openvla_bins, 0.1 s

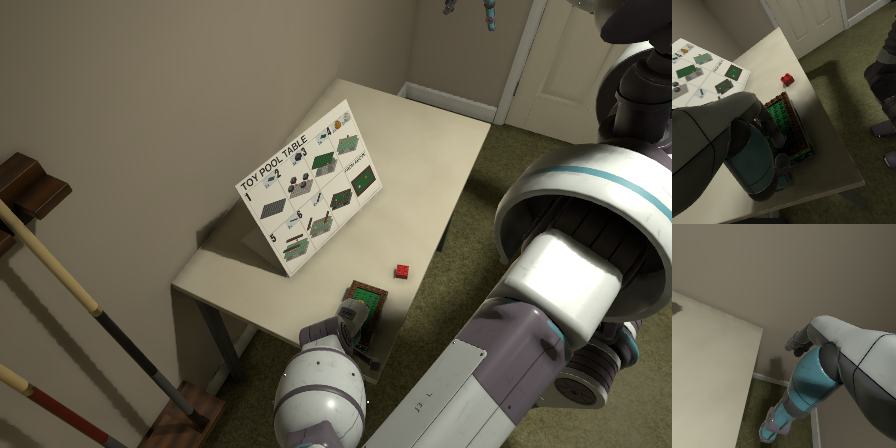R 387 -600 1401, 0 61 80, -77 -51 39, 119, tips 21 -14 152, 30 130 154, 6 130 155. L 38 270 1161, 0 58 81, -32 77 -55, 4, tips 24 -40 133, 27 -74 135, 9 -55 86. Camera 1866, 0 -61 -80

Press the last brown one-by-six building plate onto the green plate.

128 128 128 128 128 128 255 128 128 128 128 128 128 128 128 128 128 124 122 128 128 128 8 128 128 128 128 128 128 128 128 129
